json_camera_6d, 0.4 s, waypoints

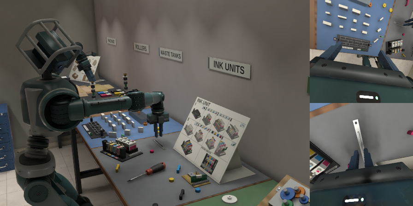R 20 171 1801, 3 96 27, 93 -13 35, 16. L -379 -141 2013, 40 89 23, 36 8 -93, 110. Base. Camera 703, -4 -96 -27
{"right": {"position": [0.020, 0.171, 1.801], "rotation": [-0.374, -0.240, 0.896, 0.927, -0.133, 0.352], "gripper": 0.016}, "left": {"position": [-0.379, -0.141, 2.013], "rotation": [0.842, -0.453, 0.294, 0.365, 0.077, -0.928], "gripper": 0.110}, "base": [0.000, 0.000, 0.000]}

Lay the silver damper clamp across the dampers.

{"right": {"position": [0.022, 0.211, 1.813], "rotation": [-0.374, -0.240, 0.896, 0.927, -0.133, 0.351], "gripper": 0.016}, "left": {"position": [-0.379, -0.141, 2.014], "rotation": [0.842, -0.453, 0.294, 0.365, 0.077, -0.928], "gripper": 0.110}, "base": [0.000, 0.000, 0.000]}
